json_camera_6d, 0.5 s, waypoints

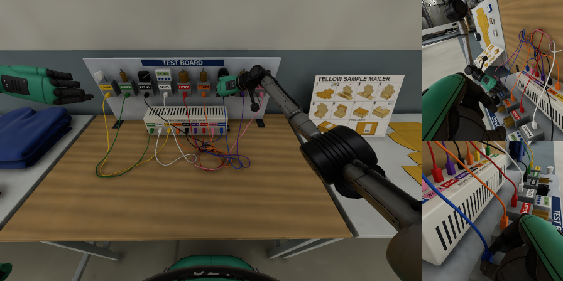R 58 -216 702, -4 -14 99, -99 13 -2, 1, tips 18 36 123, 16 60 125, 7 45 62, -10 43 56, -22 42 51. L -358 -128 421, 27 -26 93, -94 -29 19, 12, tips 16 -28 124, 15 -65 126, 6 -43 74, -10 -40 66, -21 -39 59. Base. Head 0 43. Camera 567, 0 -69 -73
{"right": {"position": [0.058, -0.216, 0.702], "rotation": [0.124, 0.982, 0.140, -0.992, 0.128, -0.020], "gripper": 0.001, "thumb": [0.018, 0.036, 0.123], "index": [0.016, 0.060, 0.125], "middle": [0.007, 0.045, 0.062], "ring": [-0.010, 0.043, 0.056], "little": [-0.022, 0.042, 0.051]}, "left": {"position": [-0.358, -0.128, 0.421], "rotation": [-0.221, 0.920, 0.323, -0.938, -0.291, 0.187], "gripper": 0.012, "thumb": [0.016, -0.028, 0.124], "index": [0.015, -0.065, 0.126], "middle": [0.006, -0.043, 0.074], "ring": [-0.010, -0.040, 0.066], "little": [-0.021, -0.039, 0.059]}, "base": [0.000, 0.000, 0.000], "head": [0.000, 0.752]}

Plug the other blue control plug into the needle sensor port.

{"right": {"position": [0.058, -0.216, 0.703], "rotation": [0.124, 0.982, 0.139, -0.992, 0.128, -0.020], "gripper": 0.005, "thumb": [0.018, 0.033, 0.124], "index": [0.015, 0.063, 0.125], "middle": [0.007, 0.045, 0.062], "ring": [-0.010, 0.043, 0.057], "little": [-0.022, 0.042, 0.051]}, "left": {"position": [-0.358, -0.129, 0.423], "rotation": [-0.222, 0.921, 0.320, -0.938, -0.291, 0.187], "gripper": 0.012, "thumb": [0.016, -0.027, 0.124], "index": [0.016, -0.065, 0.126], "middle": [0.006, -0.043, 0.074], "ring": [-0.010, -0.041, 0.066], "little": [-0.022, -0.039, 0.060]}, "base": [0.000, 0.000, 0.000], "head": [0.000, 0.752]}
